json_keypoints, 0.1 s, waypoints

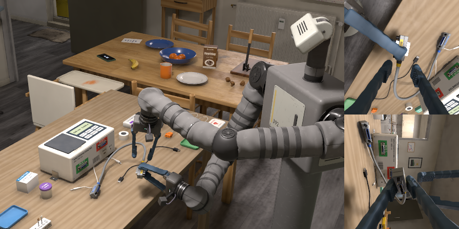R 544 -214 914, 57 -82 11, 10 20 97, 18. L 541 -236 969, 7 -20 -98, 91 -40 14, 41. Camera 976 1157 1871, -33 -83 -45, -94 35 3
{"right": {"points": [475.8, -116.2, 900.4, 541.7, -218.1, 894.9, 545.5, -210.5, 932.3]}, "left": {"points": [532.7, -211.9, 1086.5, 568.4, -247.9, 973.6, 513.4, -223.9, 964.8]}}

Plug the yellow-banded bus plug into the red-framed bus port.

{"right": {"points": [474.9, -168.1, 896.1, 511.5, -282.8, 892.4, 512.6, -281.3, 912.3]}, "left": {"points": [509.9, -156.3, 1141.6, 561.4, -212.7, 1044.2, 508.6, -191.7, 1023.0]}}
